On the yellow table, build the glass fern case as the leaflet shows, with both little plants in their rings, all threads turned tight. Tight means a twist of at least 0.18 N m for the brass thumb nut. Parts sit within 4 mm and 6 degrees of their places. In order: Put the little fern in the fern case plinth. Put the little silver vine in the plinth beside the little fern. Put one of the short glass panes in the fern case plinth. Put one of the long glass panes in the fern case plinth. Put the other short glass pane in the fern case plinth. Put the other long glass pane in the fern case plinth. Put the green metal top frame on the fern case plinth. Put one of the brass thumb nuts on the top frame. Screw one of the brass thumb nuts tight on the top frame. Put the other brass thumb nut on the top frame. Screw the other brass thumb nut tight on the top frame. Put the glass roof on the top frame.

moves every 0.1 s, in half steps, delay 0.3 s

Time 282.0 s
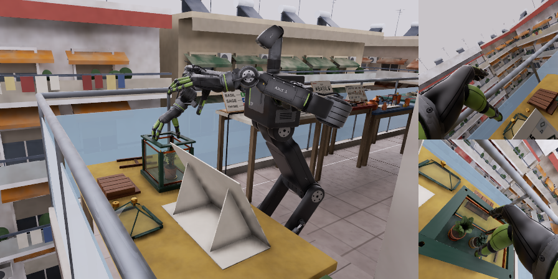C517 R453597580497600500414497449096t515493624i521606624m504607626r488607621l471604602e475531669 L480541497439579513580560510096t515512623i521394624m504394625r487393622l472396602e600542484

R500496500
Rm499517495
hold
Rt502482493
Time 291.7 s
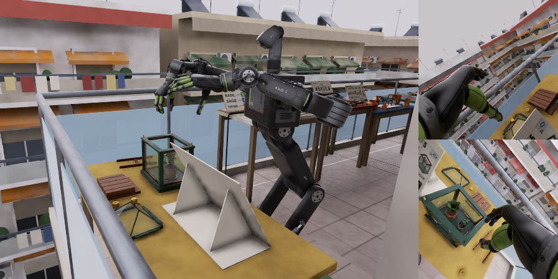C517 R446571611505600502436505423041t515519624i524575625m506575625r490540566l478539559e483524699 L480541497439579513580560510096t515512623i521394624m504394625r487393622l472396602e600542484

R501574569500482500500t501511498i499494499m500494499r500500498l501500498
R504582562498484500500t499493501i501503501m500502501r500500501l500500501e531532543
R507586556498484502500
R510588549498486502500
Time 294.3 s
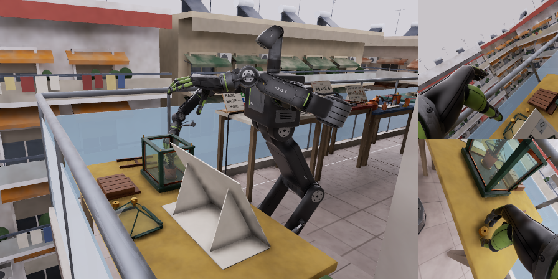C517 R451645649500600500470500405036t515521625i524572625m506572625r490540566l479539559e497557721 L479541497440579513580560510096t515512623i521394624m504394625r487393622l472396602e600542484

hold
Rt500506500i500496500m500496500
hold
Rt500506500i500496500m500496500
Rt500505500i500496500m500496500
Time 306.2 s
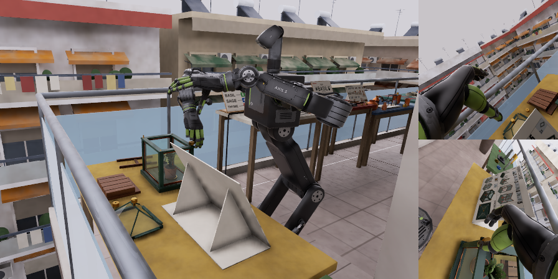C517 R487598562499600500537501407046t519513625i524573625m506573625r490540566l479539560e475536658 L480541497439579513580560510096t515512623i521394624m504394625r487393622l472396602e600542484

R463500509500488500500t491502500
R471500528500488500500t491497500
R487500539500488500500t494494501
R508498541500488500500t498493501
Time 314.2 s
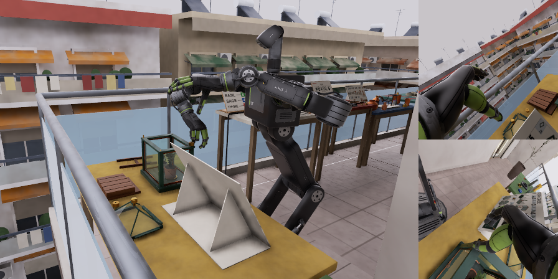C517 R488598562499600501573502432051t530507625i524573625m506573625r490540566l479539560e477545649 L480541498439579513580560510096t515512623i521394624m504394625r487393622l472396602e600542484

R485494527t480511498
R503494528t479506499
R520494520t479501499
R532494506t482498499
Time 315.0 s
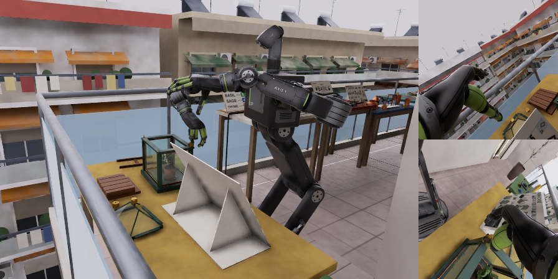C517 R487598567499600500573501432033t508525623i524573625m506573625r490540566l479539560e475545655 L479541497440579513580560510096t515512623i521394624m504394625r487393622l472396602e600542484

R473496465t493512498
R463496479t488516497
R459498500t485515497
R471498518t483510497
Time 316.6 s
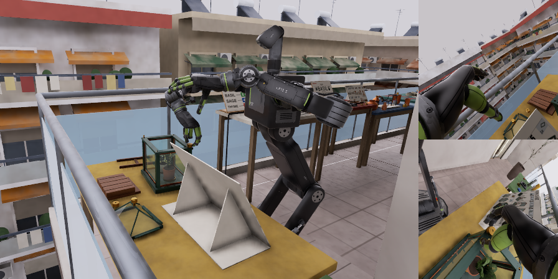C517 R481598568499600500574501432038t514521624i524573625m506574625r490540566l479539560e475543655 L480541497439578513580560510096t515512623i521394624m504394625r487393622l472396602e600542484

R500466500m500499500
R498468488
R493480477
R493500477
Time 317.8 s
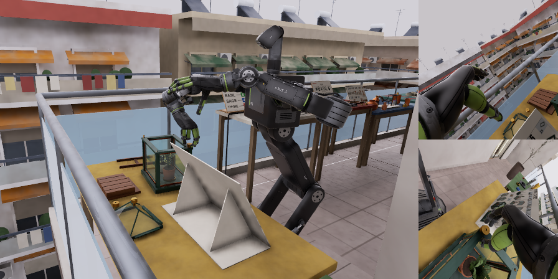C517 R479598562499600500574501432038t514520625i524573625m506573625r490540566l479539560e476545649 L480541497439579513580560510096t515512623i521394624m504394625r487393622l472396602e600542484

hold
Rt500506500i500496500m500495500
Rt500506500i500496500m500495500
Rt500505500i500496500m500495500
Rt500505500i500496500m500495500
Rt500505500i500496500m500495500
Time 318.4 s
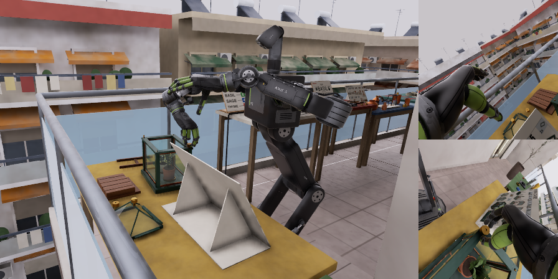C517 R479598562499600500574501432028t515526625i524569625m506568625r490540566l479539560e476545649 L480541497439579513580560510096t515512623i521394624m504394625r487393622l472396602e600542484

Rt500501499i500501500m500499499
Rt501514495i499494498m500494497r500500499l500500499
Rt503527489i498488496m499488494r500500497l500500497
Rt504536484i498482494m499483492l501500497
R503498504t505534484m499483492r500500497
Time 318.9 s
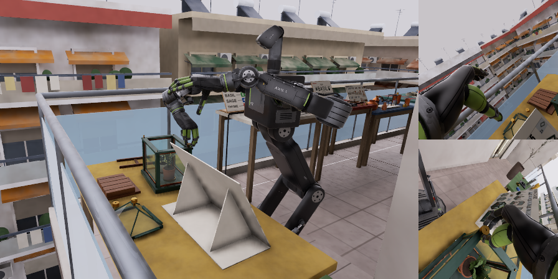C517 R479598562499600500574501432020t515530625i524566625m506563626r490540566l479539560e476545649 L480541497439579513580560510096t515512623i521394624m504394625r487393622l472396602e600542484

Rt505533485r500500497l501501498
Rl501500498
Ri496483494r500500497l500500498
Rr500500497l500500498
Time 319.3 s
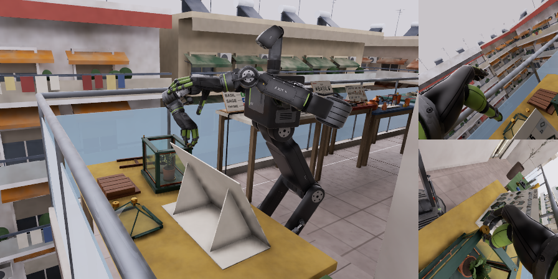C517 R478598562499600500573501432015t514533624i525565625m506562625r490540562l479539556e476545649 L480541497439579513580560510096t515512623i521394624m504394625r487393622l472396602e600542484

hold
R502498502500508500500t506533484r500501497l500501498
R502498502500522500500
R500498502498532500500
R500498500498536500500r499501499l500501499
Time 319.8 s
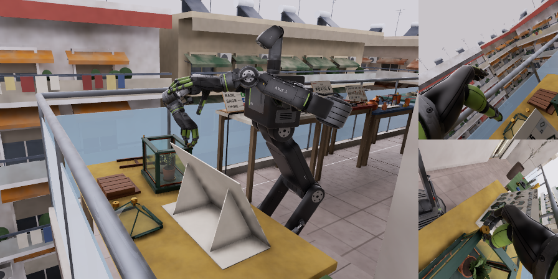C517 R479598562499600500573501432015t514533624i523565625m505562625r490540559l479540554e476545649 L480541497439579513580560510096t515512623i521394624m504394625r487393622l472396602e600542484

R500498500498538500500
R500498500500538500500e498476519
R498498500500538500500t510533484r500501499l500501499
R498498500500538502500
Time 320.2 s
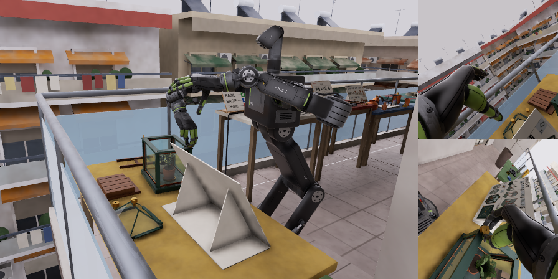C517 R479598563499600500555500416015t512533624i524564625m505562625r490542557l478541552e475543654 L480541497439579513580560510096t515512623i521394624m504394625r487393622l472396602e600542484

R498498500500538502500
R498498500498538500500
R498498500498540500500t513534484r500501500e504454501
R498498500500540502500
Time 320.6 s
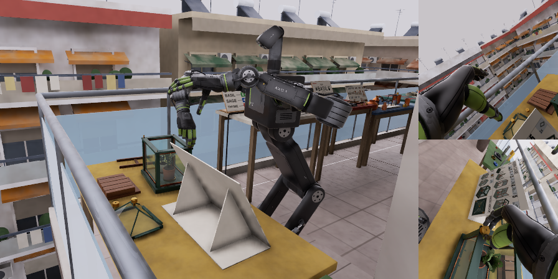C517 R479598563499600500530501405015t511533624i524564625m506562625r490542556l478542551e475538658 L480541497439579513580560510096t515512623i521394624m504394625r487393622l472396602e600543484

R498498498500530502500
hold
Rt516534484i497483494m500486494
hold
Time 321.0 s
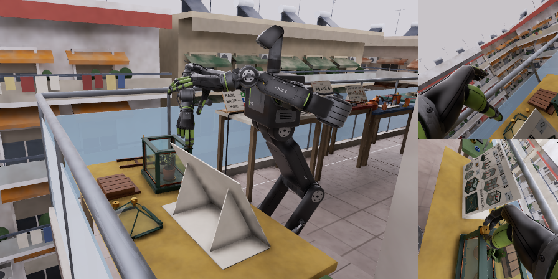C517 R479598563499600500503500400013t509534623i524563625m505561624r490543556l478542551e476529659 L480541497439579513580560510096t515512623i521394624m504394625r487393622l472396602e600542484

hold
R500498500
Rt516534483i495483493
hold
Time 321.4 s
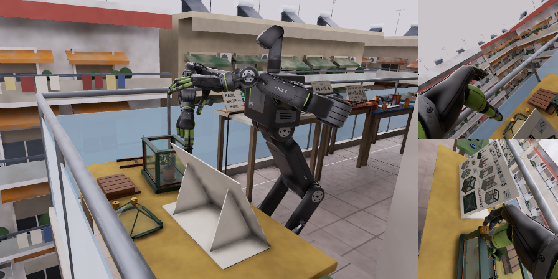C517 R479598563499600500500500400013t510533623i526563625m506560624r490543556l478542551e476527659 L480541497439579513580560510096t515512623i521394624m504394625r487393622l472396602e600542484

hold
R500498500500518500500t518534483i495482493
R500498500500532500500
R500498498500524500500
hold
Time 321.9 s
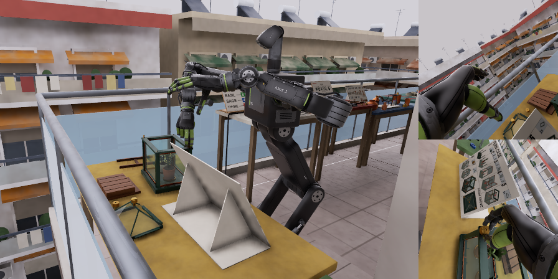C517 R479598563499600500500500400013t510533623i526563625m506560624r490543556l478542551e476527659 L480541497439579513580560510096t515512623i521394624m504394625r487393622l472396602e600542484

Rt519535482
hold
hold
R500498500500518502500
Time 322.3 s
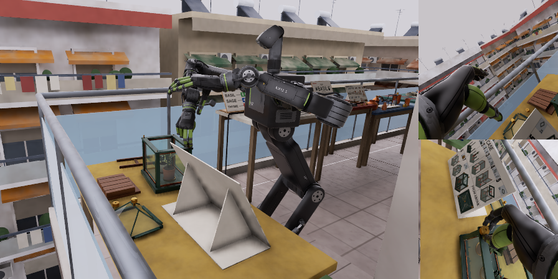C517 R479598563500600500486500401013t511533624i525563625m506559624r490543556l478542551e477523658 L480541497439579513580560510096t515512623i521394624m504394625r487393622l472396602e600542484

R500498500500532502500t519535482i495481492m499488493
R500498498498524502500
R509498496498508500500i496479491m500499500
Rt516533483i497480492m500500501
hold
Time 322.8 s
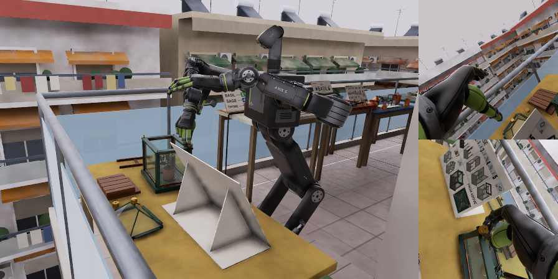C517 R478598563499600500475500403009t514534623i524564625m505552621r490543556l478542551e478521657 L479541497440579513580560510096t515512623i521394624m504394625r487393622l472396602e600542484

hold
hold
R507498495500516500500
R505498495500528500500
R507498495500522500500
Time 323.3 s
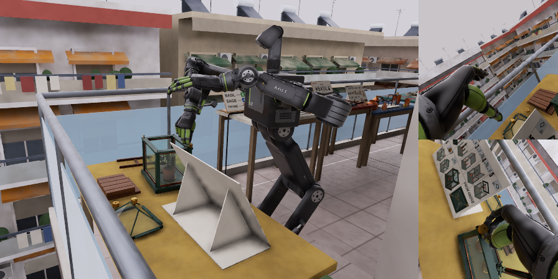C517 R478598563498600500472499404007t514535623i523565625m505549619r490543556l478542551e478521657 L479541498440579513580560510096t515512623i521394624m504394625r487393622l472396602e600542484

hold
hold
hold
R505498495498516500500
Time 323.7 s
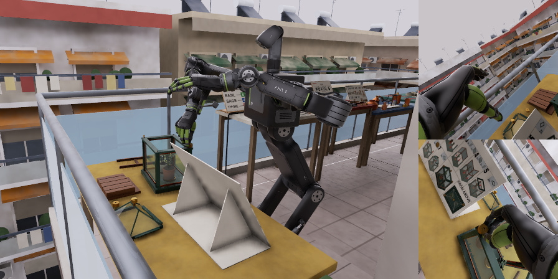C517 R478598563499600500459500409006t513535623i523565625m505548619r490543556l478542551e478521656 L480541498439579513580560510096t515512623i521394624m504394625r487393622l472396602e600542484

R505498495498528500500e504496481
R509496492500520498500t506532485i498481494m500496499
hold
R515496491498502500500m500495498
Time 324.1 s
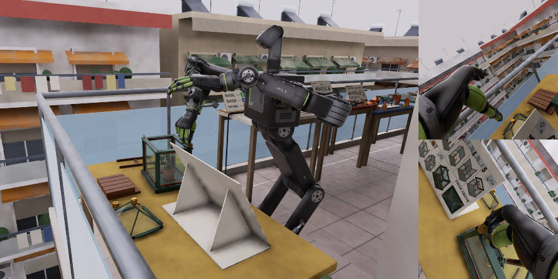C517 R477598564498600500454499411004t514537622i523564625m505548619r490543556l478542551e478521655 L479541498440579513580560510096t515512623i521394624m504394625r487393622l472396602e600542484

R515496493t507528486i498484494m500493497
hold
hold
R515488493t507526488i498485495
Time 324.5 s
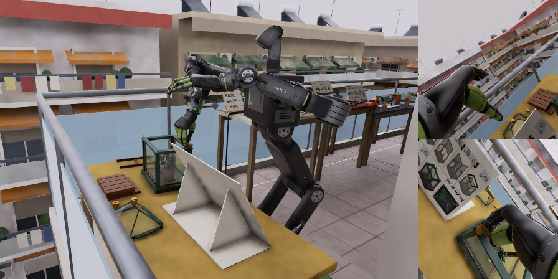C517 R476598564499600500446500416000t512542621i523559624m505549621r490543556l478542551e478520654 L479541498440579513580560510096t515512623i521394624m504394625r487393622l472396602e600542484

R515480493t505518492i499489496m501497499
R515470491t505513495i499491497m501500500
R515464493t504509497i499493498m501501501
R514476497t503506499i500497500m500500501
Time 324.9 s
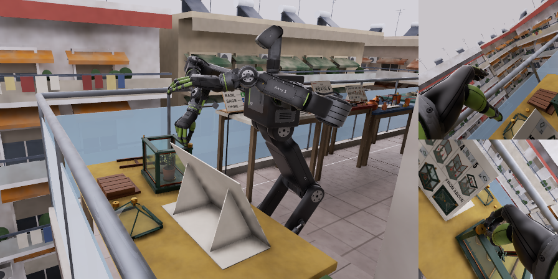C517 R476598564498600500445499416000t512543622i523560625m505550621r490543556l478542551e479520654 L479541498440579513580560510096t515512623i521394624m504394625r487393622l472396602e600542484

Rt500502500i500500501m500500501
Rt499497502i501500501m500500502r500497510l501497509
Rt499498502i501498501m500499502
Ri501497501m500498502
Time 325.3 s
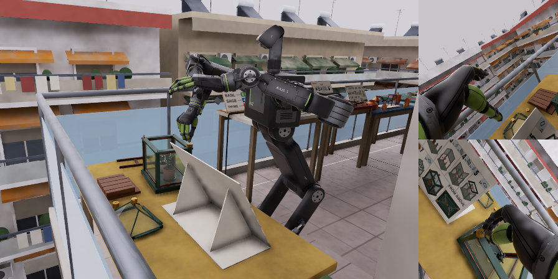C517 R479593562498600499446499416000t516545622i523555624m506553623r490543556l478542551e479517654 L481541497439578513579560510096t515512623i521394624m504394625r487393622l472396602e600542484

Ri500496501
Rt500486500i500511500m500514500
Rt500479500i501520500m500519500
Ri500518500m500519500
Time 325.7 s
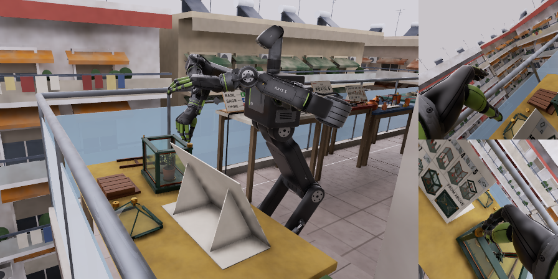C517 R478593563499600499446499416000t515542624i524554626m506552625r490540565l479539559e479517655 L479541497440579513580560510096t515512623i521394624m504394625r487393622l472396602e600542484

Ri500511499
hold
hold
hold
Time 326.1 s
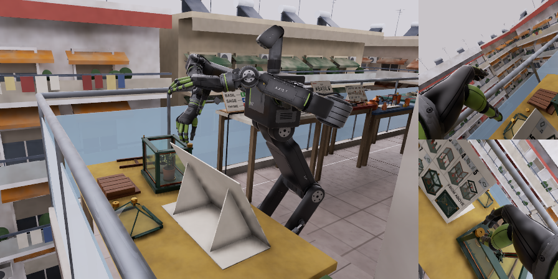C517 R478593562499600499446499416032t515523625i524571626m506570626r490540566l479539560e479517655 L480541497439579513580560510096t515512623i521394624m504394625r487393622l472396602e600542484

hold
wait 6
R500472502
R502446502
R502438502
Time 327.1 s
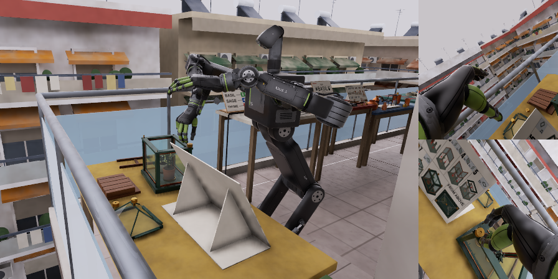C517 R478593563499600499446499416036t515521625i524572625m506572626r490540566l479539560e479517655 L480541497439579513580560510096t515512623i521394624m504394625r487393622l472396602e600542484

R503446504e511470506
R501468504e508480500
R502488502
hold
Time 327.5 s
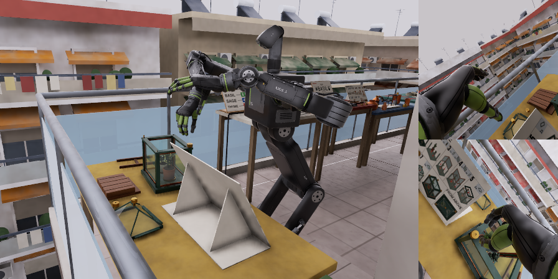C517 R478583562499600499446499416036t515521625i524572625m506572626r490540566l479539560e481513656 L480541497439579513580560510096t515512623i521394624m504394625r487393622l472396602e600542484

hold
R501498504
hold
B500501503
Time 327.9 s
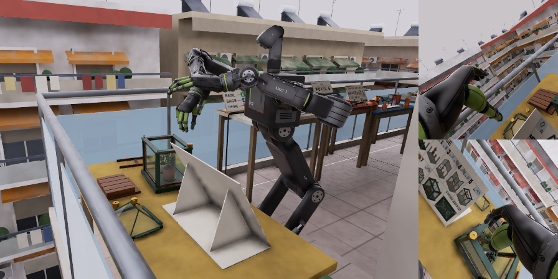C517 R478580562499600499446499416036t515521625i524572625m506572626r490540566l479539560e482510657 L480541497439579513580560510096t515512623i521394624m504394625r487393622l472396602e600542484

B501503510
B503506521
B505509533
B506512544
B507515552
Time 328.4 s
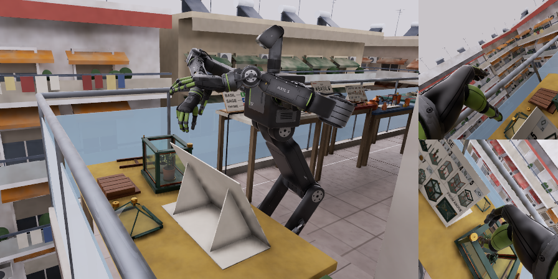C517 R479580561499600499447499415036t515521625i524572625m506572626r490540566l479539560e481510655 L481541496439579512579560511096t515512623i521394624m504394625r487393622l472396602e601542484

B508517560
B509519567
B509521572
B509522576
